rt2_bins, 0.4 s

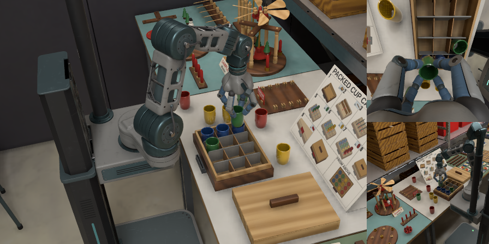R 414 11 162, 0 1 -100, -72 69 1, 42, tips 0 -29 157, 31 0 157, 0 32 158, -29 0 157. Base. Camera -5 -1197 1142, 14 77 -63, 97 -24 -7

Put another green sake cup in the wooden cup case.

0 135 99 123 128 128 128 212 128 128 128 128 128 128 128 128 128 128 128 128 128 128 128
